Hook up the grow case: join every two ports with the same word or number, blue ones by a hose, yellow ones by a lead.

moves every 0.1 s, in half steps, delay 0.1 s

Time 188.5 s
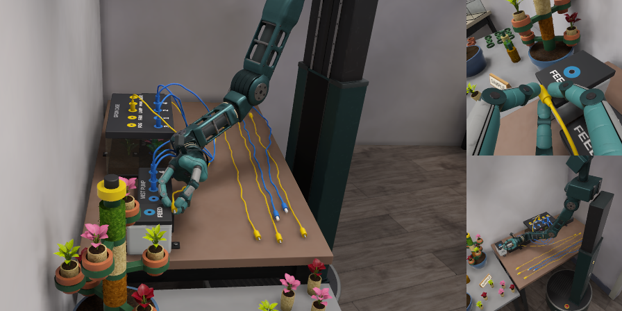C527 R481666498478536410434563542013t500486652i512507652m486508652e525626598

R511488502t500521487i475485481m526484481
R515474505502502498500t500526483i470482474m532481473
R514460509503502493500i471482475m532481473
R510446518507506486500i471483476
R502436528511510477500
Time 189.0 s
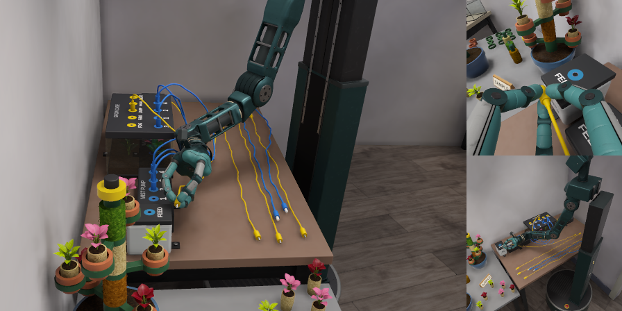C527 R483661498478538410436564543007t500489650i510506650m488507651e529629602

R496434536514514470500m532481474
R491438541515516468500
R486442548515518468500
R481444553513520468500
R478446558513520468500i472483477m531481474
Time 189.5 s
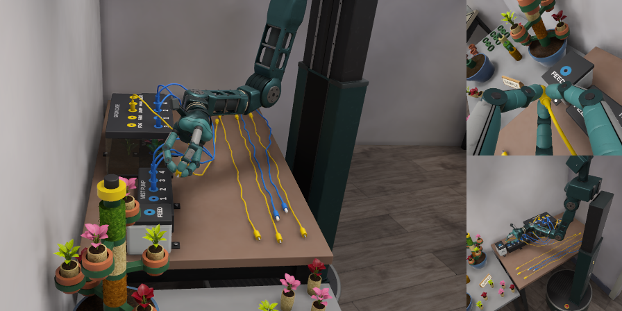C527 R482646508478554419458570558007t500489650i510506650m488507651e536632609

R476448565513520468500i472483477m531480474
R471450572513520468500i472483477m531480474
R468454577514522470500i472483477m531480473
R465458582514524470500i472483477m531480473
R466462586514524472500i472483477m531480473
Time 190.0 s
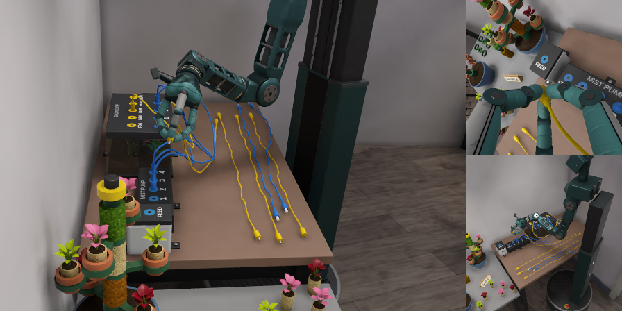C527 R474633526481569430490569571007t500489650i510506650m488507651e534632612

R463466590514524472500i472483477m531480473
R462470595514524472500t500524483i472483477m531480473
R461474599515526474500i472483477m531480473
R459480601517526476500i472483477m531480473
R459486601517526476500t500524484i472483478m531480474
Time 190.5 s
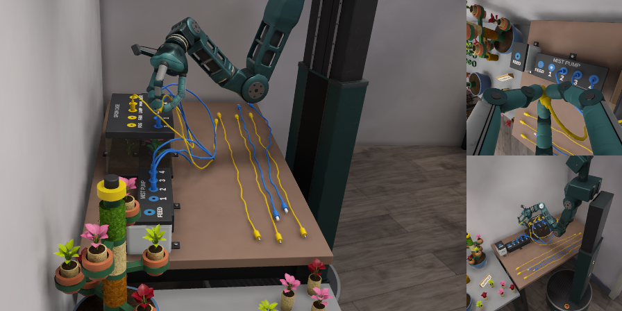C527 R465624550486581443522558578007t500489650i510506650m488507651e525630613

R459490601517526476500i472483478m531480473
R459494601519526477500i472483478m531480473
R460498603519526477500i472483477m531480473
R461504601520526479500i472483477m531480473
R463508601522526479500i472483477m531479473
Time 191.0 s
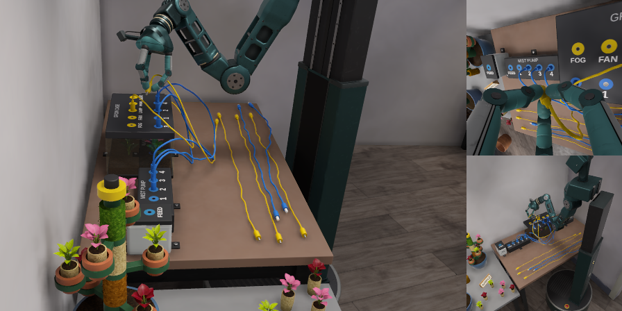C527 R454622578492591460551538577007t500489650i510506650m488507651e512625618

R465514598522526479500i472483478m531479473
R464516594522524481500i472483478m531479473
R465520590524524480500i472483478m531479473
R468522585526524480500i472483478m531479473
R471526580526522480500i472483478m531479473
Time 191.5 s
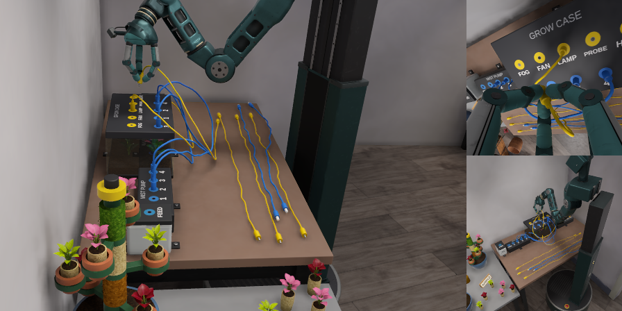C527 R445626603503598478572513568007t500489650i510506650m488507651e502619625

R474528576527522482500i473483478m531479473
R476530569527520482500i473483478m531479473
R477532563527520482500i473483478m531479473
R480534556528518479500i473483478m531479473
R482536547528516479500i473483478m531479473
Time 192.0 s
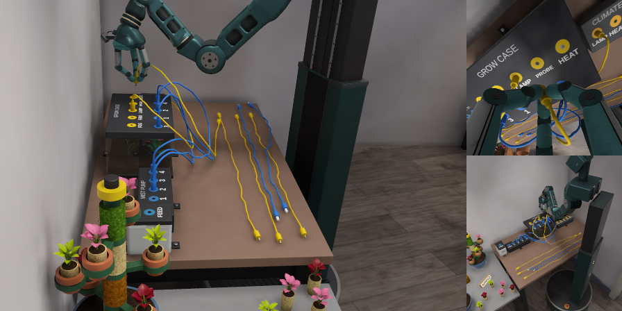C527 R438634623519598499584485552007t500489650i510506650m488507651e495614627

R484536538525514482500i473483478m531479473
R489536531519512485500i473483478m531479473
R492532520514506491500i473483478m531479473
R498526509509502496500t499524483i473483478m531479473
R500514502504502499500i473483478m531479473
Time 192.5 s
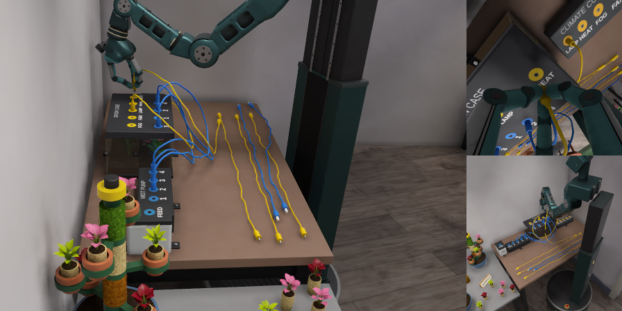C527 R435643633534593515585463537007t500489650i510506650m488507651e490610626

R500504500i473483478m531479473
Ri473483478m531478473
Ri473483478m531478473
Rt499526482i471482476m532477470
R496506501497498507500t499527480i470481474m534477468
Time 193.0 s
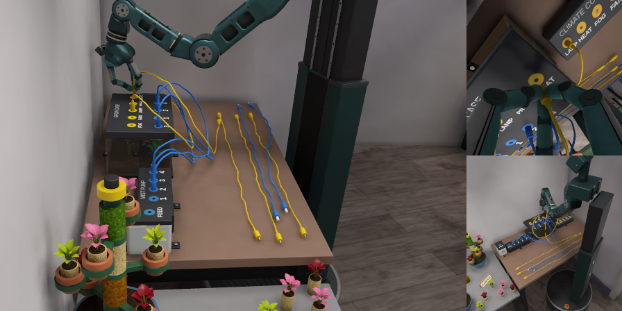C527 R435645634535592516585462535007t500489650i510506650m488507651e490610626

R494510501495498513500i469481474m534477468
R498510502t499527480i469481474m534476468
R502506500499500504500t499527480i469481473m534476467
R504506499t499527480i469481473m534476467
R503508497t499527480i470481474m534476467
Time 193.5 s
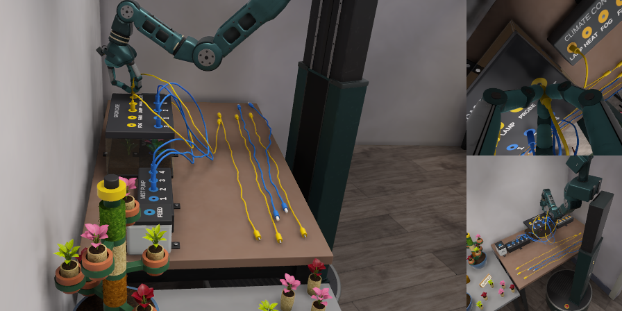C527 R434647634529595514587468537007t500489650i510506650m488507651e493612627

R502510500t499527480i470481474m534476467
R500514500t499527480i470481474m534476467
R500518500498500500500t499527480i470481474m534476467
R502522502t499527480i470481474m534476467
R504526501498500500500t499527480i470481474m534476467
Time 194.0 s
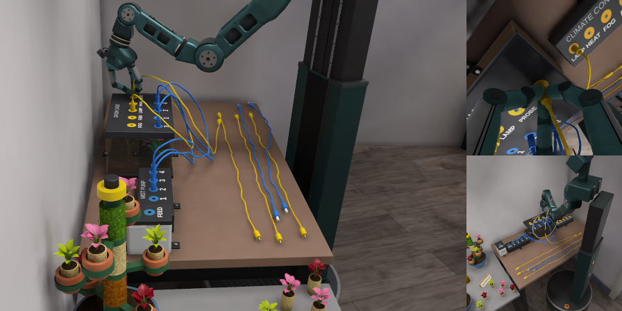C527 R434649634528595514587469537007t500490649i510506650m488507651e494613626

R504528501500500500500i470481474m534476467
R504528499t500525483i467481470m536479469
hold
R502508500
R500498500
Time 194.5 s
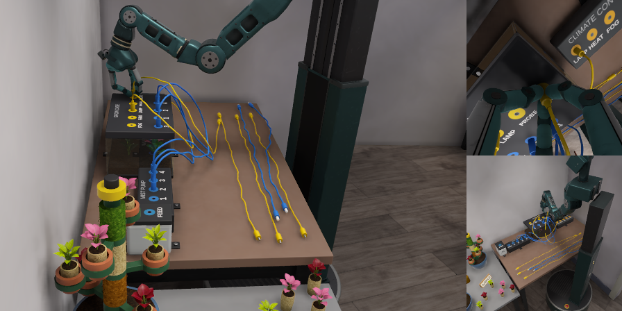C527 R434650634527595514588470537006t500490649i509505650m488507651e495614627

R500496500
hold
hold
Rt500520487i474485479m529483478
Rt500507496i490494494m511494494
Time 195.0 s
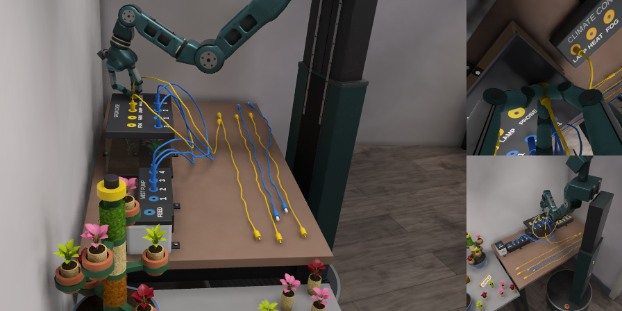C527 R434650634528595513588469537007t500489650i509505650m488507651e495614627

Rt500499500i500500501m500500501
Rt500499500i501500500m499500500
Rt500499499i501501499m499501499
Rt500499499i501501499m499501499
Rt500496500i504502500m496502500
Rt500493502i506503501m495503500
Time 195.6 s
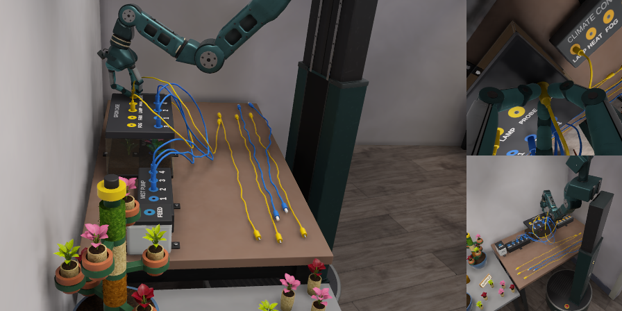C527 R434650634528595513588469537014t500486650i512507650m485509652e495614627

hold
Rt500496502i504502502m498501501
R500498500t500495501i505503501m497502501
R500486498t500488501i509505501m493504501
R500470498t500480501i512507500m489507500
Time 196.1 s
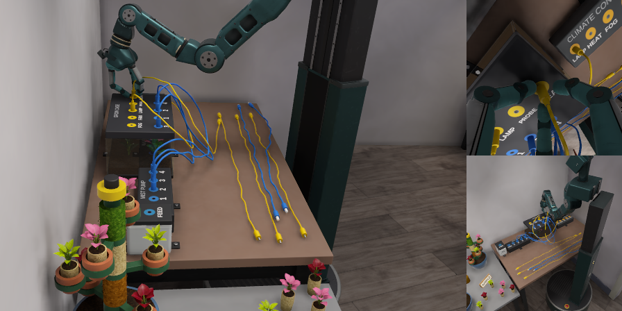C527 R434649634528595513588469537029t500478652i520511652m480512653e495614627

R500452500t500483500i513507500m488507500
R500438500t500492500m491505500
R500424500501500504500
R502420502500500510500
R517442513500498516500
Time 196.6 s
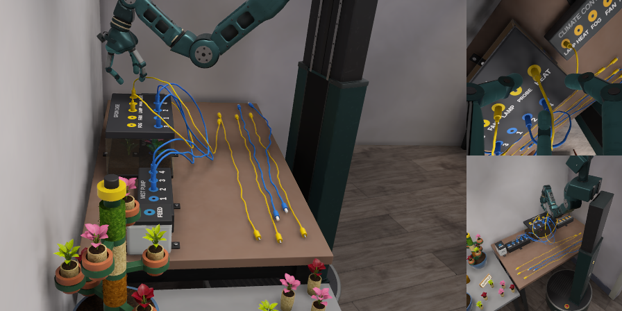C527 R434634634525596514588471537061t500460653i534519652m467519653e491610627

R534472525501494522500
R546492533502490528500
R551498534503488532500t500503500i498499500m503498500
R557502536503486532500t500509500i493496500m508496500
R563506541503484532500t500512500i490494500m511494500
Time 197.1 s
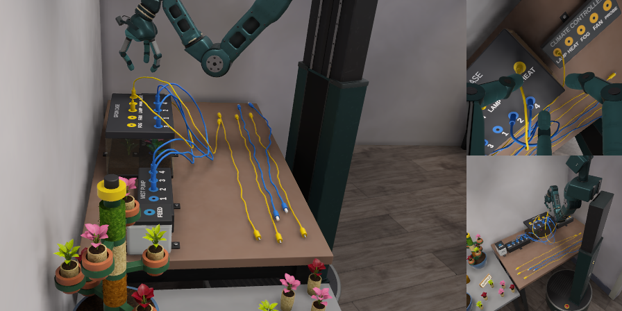C527 R443628641500599516590493544059t500462653i533519652m468519653e500618630

R570512548505482532500t500512500i490494500m511494500
R577516552507482531500t500502499i498499499m502499499
R586520554509480529500t500510497i488493496m512493495
R590526554510480524500t500502500i498499500m503499500
R591534551513480520500t500503501i498499501m502499501
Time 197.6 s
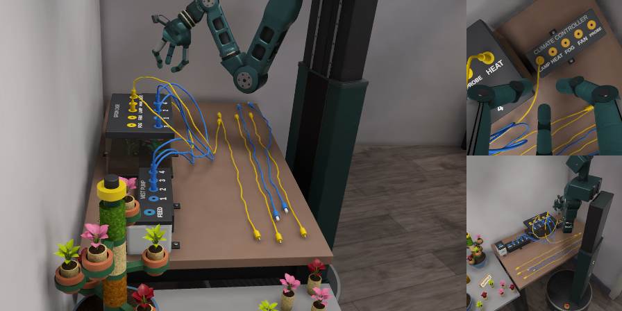C527 R462632654470594518580514559028t500477651i520512651m481511651e527630633

R591538547514482515500t500503499i496497499m504498499
R589544541517482513500t500517492i479488488m521488488
R588552538521484510500t500502499i497499499m503498499
R585560530526486505500t500507498i492495496m509495496
R581566523529488502500t500490505i511506506m488507506
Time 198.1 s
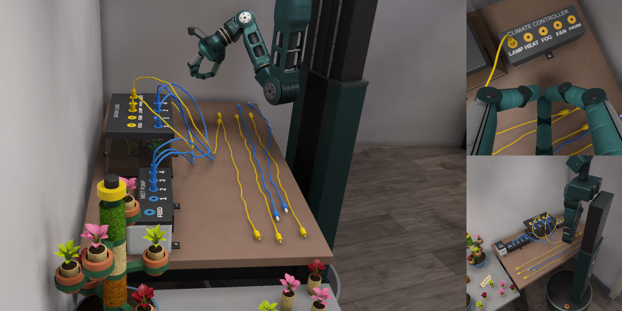C527 R485643665454585525567515573007t500485649i510506647m491505647e551634620

R573570514532492497500i509505505m490506505
R563574506536496494500
R551574501537500492500
R540570497537504492500
R529564493537506492500
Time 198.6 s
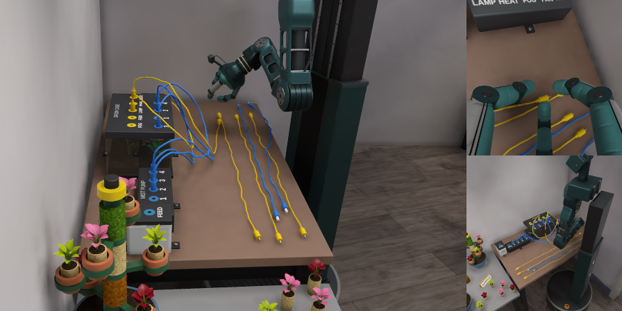C527 R502661669454576547564491576027t500478652i519511652m481511652e558629595

R523558491537508490500
R517552492535512490500
R511548493533512493500
R507546496529512493500
R506542501524510497500
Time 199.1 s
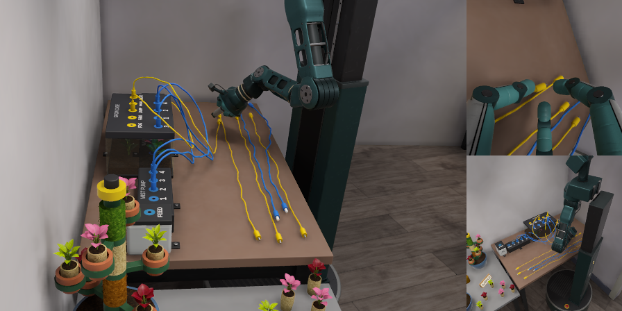C527 R507675667465560572568464564027t500477652i519511653m481511653e572621583

R503534503516508498500
R499524504508506500500
R497512503
hold
hold
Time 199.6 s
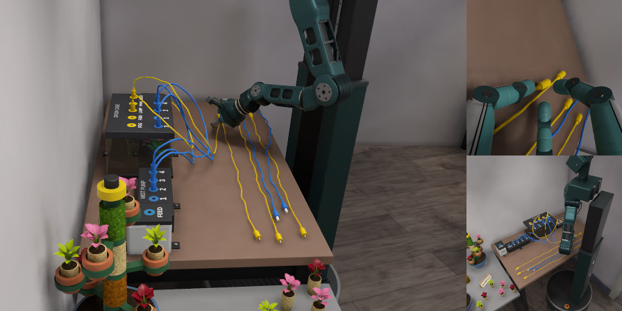C527 R507681668469553579571458556027t500477652i519511653m481511653e583620590

hold
R497504513
R494508528500498500500
R493512534
R493512534
R494516530
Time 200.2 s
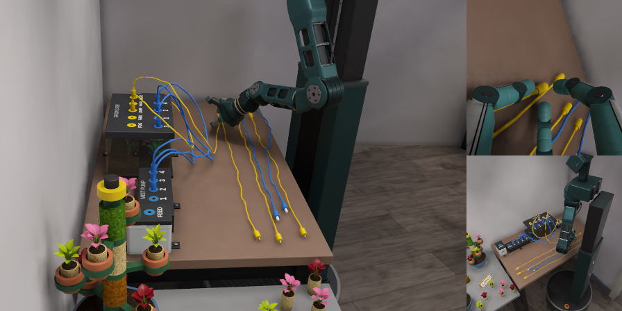C527 R507682672469553579571458557027t500477652i519511653m481511653e576623588

R499520525
R502518516
R500514508
R498508502
hold
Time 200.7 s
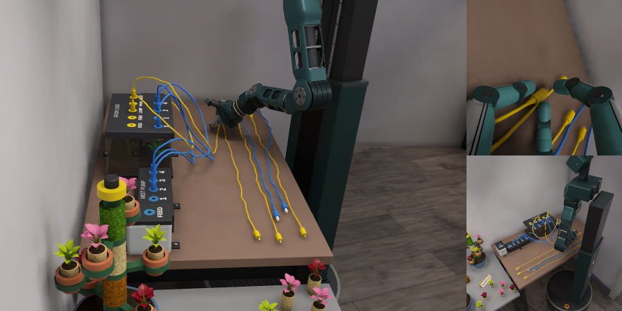C527 R506687678468553579571458557027t500479652i519511653m481511652e569625590

hold
Rt500501501i497499500m502499500
Rt500503501i496497500m504498500
Rt500504501
Rt500501500i498499499
